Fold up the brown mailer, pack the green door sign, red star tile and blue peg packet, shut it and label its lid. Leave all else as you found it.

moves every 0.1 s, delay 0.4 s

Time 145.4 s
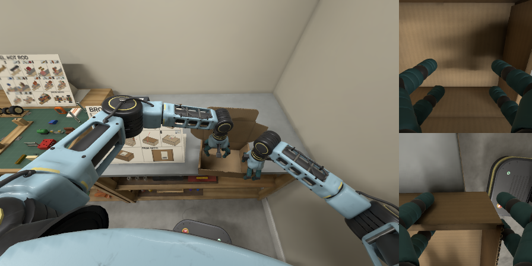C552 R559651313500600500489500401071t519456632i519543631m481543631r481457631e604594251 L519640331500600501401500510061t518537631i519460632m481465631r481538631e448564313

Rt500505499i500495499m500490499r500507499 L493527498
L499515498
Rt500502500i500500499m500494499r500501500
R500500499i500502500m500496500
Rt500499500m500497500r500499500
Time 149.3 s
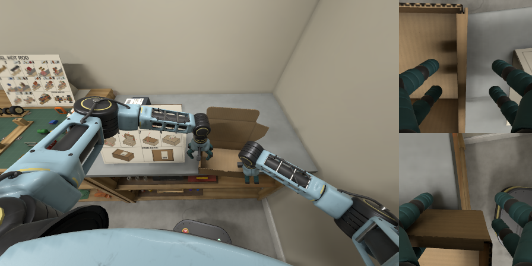C552 R562656310529595505490509401069t518456631i519541631m481541631r481459631e600596254 L501647330499600500401499510060t518538631i519462631m481462631r481538631e432565313

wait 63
Le504493502
Le507481504
Le514470506
Le519463506
Re498503503 Le521462504
Le521464501
hold
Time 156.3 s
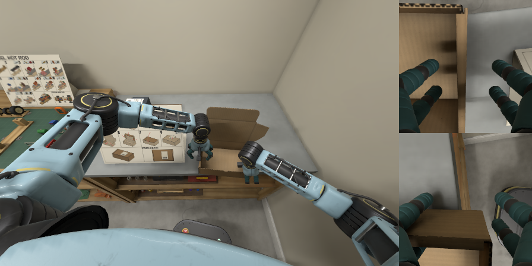C552 R562656310530595505490509401069t518456631i519541631m481541631r481459631e600596254 L501647330499600501401499510060t518538631i519462631m481462631r481538631e433563313

hold
hold
hold
hold
hold
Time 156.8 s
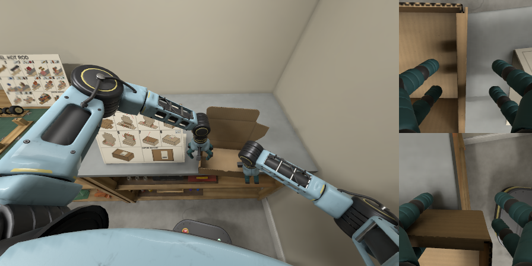C552 R562656310529595505490509401069t518456631i519541631m481541631r481459631e600596255 L501647330499600501401499510060t518538631i519462631m481462631r481538631e441547315

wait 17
R499502499498499505500t500510500i500489499m500489499r500510499 Lt500495500i500505500m500505500r500495500
R499500499499499510500t500514500i500483499m500483499r500517499
R499498499499499514500t500518499i500477497m500477497r500523497 Lt500495500i500505500m500505500r500495500
R499494499499500515500t500515498i500479496m500479496r500522496 Lt500495500i500505500m500505500r500495500
R498491499499500516500t500510498i500485496m500483496r500516496 Lt500495500i500505500m500505500r500495500
R497488499499500515500t500513497i500485495m500484495r500516495 Lt500495500i500505500m500505500r500495500
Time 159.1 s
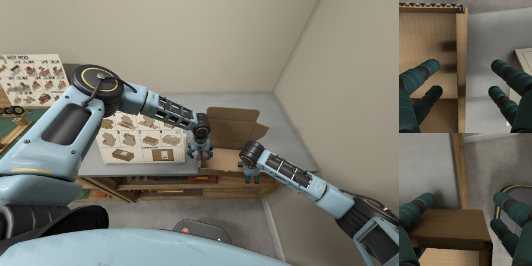C552 R562656310526596505490508401060t518460631i519536631m481537631r481462631e601596254 L501647330499600500401499510056t518535631i519464631m481464631r481536631e442547315

R498478499499500511500t500499502i500509503m500508503r500492503 Lt500495500i500505500m500505500r500495500
R499474499i500512505m500513505 Lt500495500i500505500m500505500r500495500
R499480499 Lt500495500i500505500m500506500r500495500
Ri500506502m500506502 Lt500495500i500505500m500506500r500495500
Rm500502500 Lt500495500i500505500m500506500r500495500
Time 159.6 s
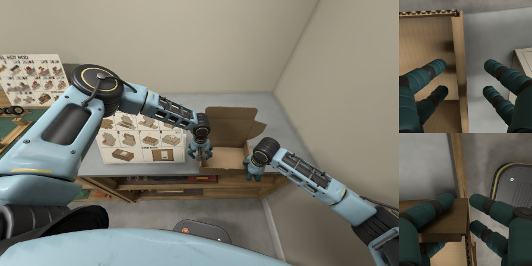C552 R560653310504600504489504401012t518482628i519510626m481511626r481490626e606594248 L501647330499600500401499510041t518528631i519471631m481471631r481530631e441547314

Lt500495500i500505500m500506500r500495500
Lt500495500i500505500m500506500r500495500
Lt500495500i500505500m500506500r500495500
Lt500495500i500505500m500506500r500495500
R499498499 Lt500495500i500505500m500506500r500495500
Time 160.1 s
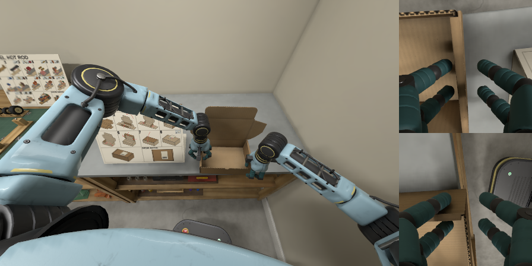C552 R560647310500600504489504401031t518476631i519524631m481524631r481477631e608591248 L501647330499600500401499510027t518520631i519478631m481479631r481522631e442547314

R499495499 Lt500495500i500505500m500506500r500495500
R500489498 L499499499t500495500i500505500m500506500r500495500e496504500
R500477498 Lt500495500i500505500m500506500r500495500e496505500
R502468502498500500500 Lt500499500i500501500m500501500r500495500
R511475514491500501500 Lt500495498i500506498m500508497r500494498
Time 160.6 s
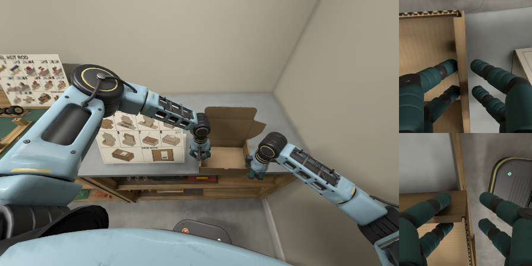C552 R560647309500600503489504401031t518476631i519524631m481524631r481476631e608591248 L501647330499600500401499510012t518512631i519485631m481487631r481515631e441547314

R519488523486500501500 Lt500491495i500513494m500515492r500488494
R516502519488500501500 Lt500487493i500520490m500522488r500481490
R508508509494500501500
R502512501
R500512498
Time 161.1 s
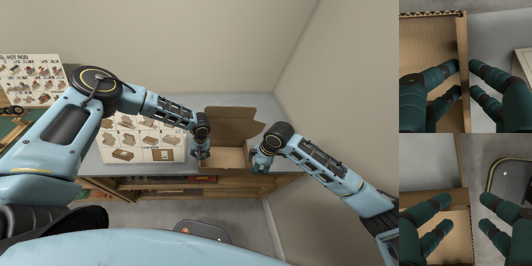C552 R563637312500600498489498401031t518476631i519524631m481524631r481476631e609589251 L501646330499600501401499510007t518509632i519487632m481490632r481512632e441547315

hold
hold
R500507498r500498502
R500504498
R500492497r500497503
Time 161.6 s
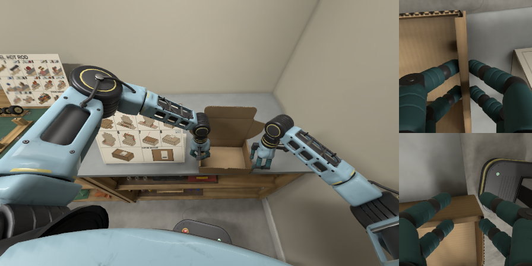C552 R566640316498600490489490401031t518476631i519524631m481524631r481477630e606588256 L501646330499600501401499510004t518508630i519488631m481491631r481511631e441547315

R502480494r500496503
R509469486500500499500
R515465474503501499500r500501500
R517467462509503498500
R515471455514505497500 L501499498
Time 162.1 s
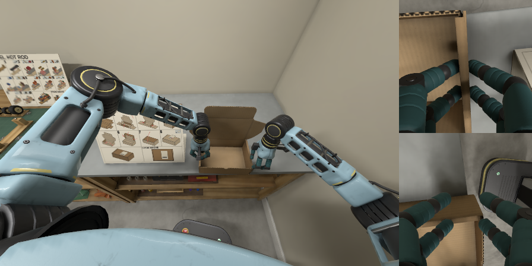C552 R566639316498600490489490401031t518476631i519524631m481524631r481476631e606588255 L501646330499600500401499510004t518509630i519488631m481491631r481511631e441547314

R512474451518507497500r500501499 L506500501e504509501
R509477454518507497500 L511501504
R504485468512504498500 L517501505500500499500
L521501503500499499500
L526500502500498499500
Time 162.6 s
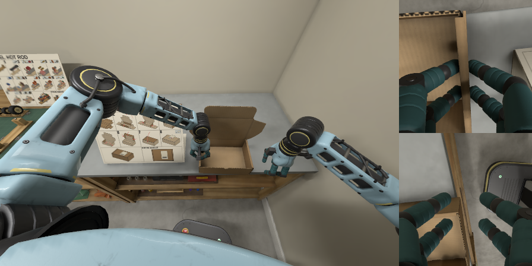C552 R572625302501600503485503401031t518476631i519524631m481524631r481476632e616582243 L501646330499600500401499510004t518509630i519488631m481491631r481511631e440547314

L530500502500497500500
R500499499 L534500502500497500500
L536500501500497500500
L538500501500497499500e535511493
L538500501501496499500e536510491
